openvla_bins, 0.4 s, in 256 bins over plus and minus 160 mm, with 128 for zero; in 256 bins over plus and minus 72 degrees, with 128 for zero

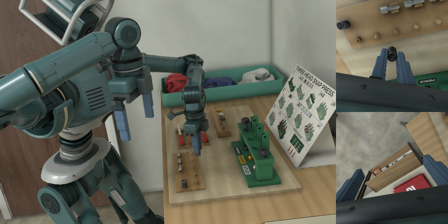R -69 26 800, 12 91 39, 38 -40 83, 110. L 108 131 1263, 12 91 39, 40 -40 82, 18. Base. Camera 735, -12 -91 -39

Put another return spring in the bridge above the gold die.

128 128 128 128 128 128 255 187 88 119 126 111 121 0 128 128 128
